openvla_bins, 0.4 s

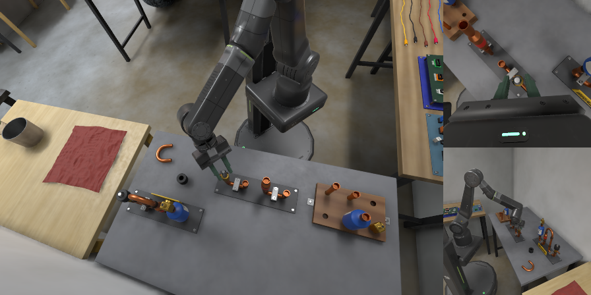R 8 85 699, 40 74 54, -83 55 -13, 32. Base. Camera 1592, -14 -44 -89

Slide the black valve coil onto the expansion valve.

112 111 128 131 136 156 75 128 128 128
